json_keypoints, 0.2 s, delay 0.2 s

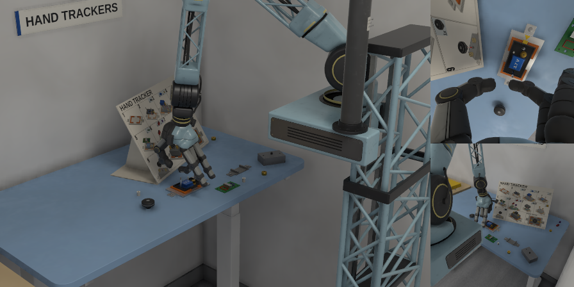R 570 191 929, 20 -2 -98, -96 -22 -19, 23, tips 0 -24 158, 30 122 160, 0 22 160, -30 124 157. Base. Camera -759 1564 1791, 60 -71 -38, -77 -64 0
{"arm": {"points": [546.6, 193.4, 1047.0, 590.9, 195.7, 933.4, 549.3, 186.3, 925.3], "thumb": [0.0, -24.4, 157.9], "index": [30.3, 121.5, 159.9], "middle": [0.0, 22.3, 160.3], "ring": [-30.3, 124.3, 157.3]}, "base": [0.0, 0.0, 0.000]}

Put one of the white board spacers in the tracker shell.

{"arm": {"points": [576.8, 250.1, 1048.4, 621.2, 263.5, 935.6, 589.2, 235.2, 928.0], "thumb": [0.0, -24.2, 157.9], "index": [30.3, 125.5, 156.1], "middle": [0.0, 21.9, 160.2], "ring": [-30.3, 124.0, 157.6]}}
